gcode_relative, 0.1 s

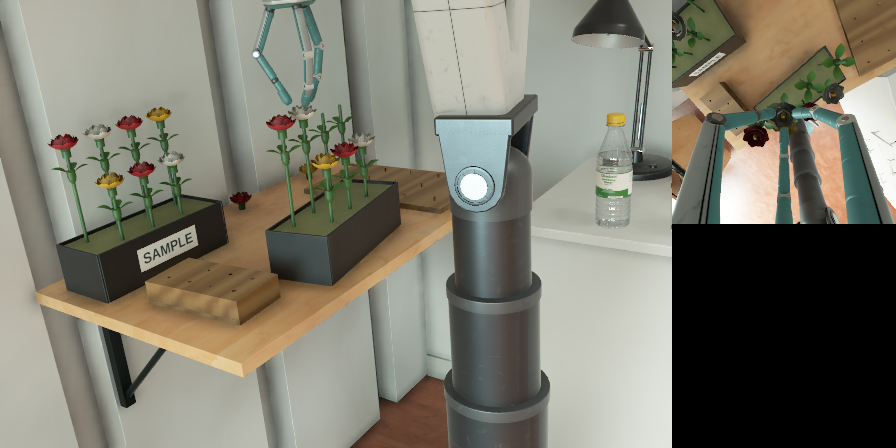R 364 -188 282, 0 0 -100, -95 -31 0, 28, tips 0 -21 199, 17 10 200, -17 10 200. Base. Camera -235 845 498, 45 -82 -35, -89 -44 -10

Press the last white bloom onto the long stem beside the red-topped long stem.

G91 G1 X0.0 Y0.0 Z0.0 A0.0 B0.0 C0.0 S21.7
M100 (thumb) 0.0 2.9 0.0
M100 (index) -1.5 -0.4 -0.1
M100 (middle) 0.7 -1.0 -0.1
